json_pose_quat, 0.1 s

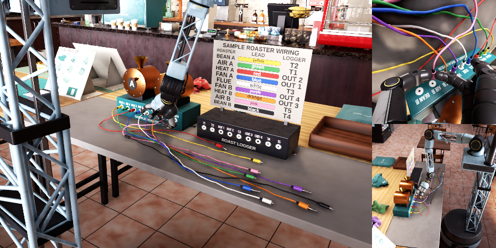R 606 138 53, 35 54 -77, -8 83 55, 4, tips 0 -16 159, 30 95 176, 0 11 161, -30 94 176. Base. Camera -430 -820 586, 73 58 -36, 62 -78 3
{"arm": {"position": [0.606, 0.138, 0.053], "rotation": [0.182, 0.013, 0.940, 0.289], "gripper": 0.004, "thumb": [0.000, -0.016, 0.159], "index": [0.030, 0.095, 0.176], "middle": [0.000, 0.011, 0.161], "ring": [-0.030, 0.094, 0.176]}, "base": [0.000, 0.000, 0.000]}

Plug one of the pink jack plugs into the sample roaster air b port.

{"arm": {"position": [0.610, 0.139, 0.053], "rotation": [0.185, 0.015, 0.939, 0.290], "gripper": 0.000, "thumb": [0.000, 0.000, 0.148], "index": [0.030, 0.094, 0.176], "middle": [0.000, -0.013, 0.145]}}
